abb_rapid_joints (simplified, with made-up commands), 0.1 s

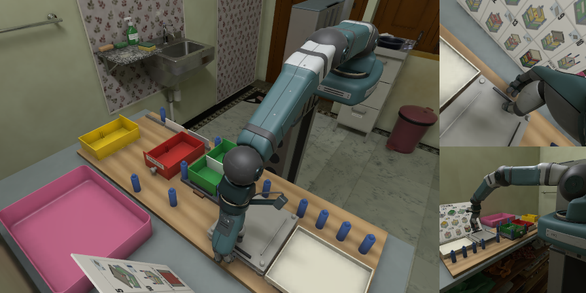R joints 90 75 44 47 0, 80 -693 907, -1 38 -92, 1 -92 -38, 23, tips 15 28 124, 24 66 125, 6 66 125. Torso joints 739. Base. Camera 257 -990 1486, -48 62 -63, 78 62 2
MoveAbsJ [89.6,74.6,43.5,47.5,-0.4], v10, fine, tool0;
g_MoveTo 22.6;
Set_thumb [15.0,28.3,124.4];
Set_index [23.8,65.7,125.3];
Set_middle [6.4,66.1,125.4];
Set_torso [739.4];
Set_base [0.0,0.0,0.0];

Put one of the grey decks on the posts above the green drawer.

MoveAbsJ [89.6,75.4,43.1,46.9,-0.3], v80, fine, tool0;
g_MoveTo 22.9;
Set_thumb [15.2,28.0,124.4];
Set_index [23.8,66.1,125.3];
Set_base [0.1,0.0,0.0];
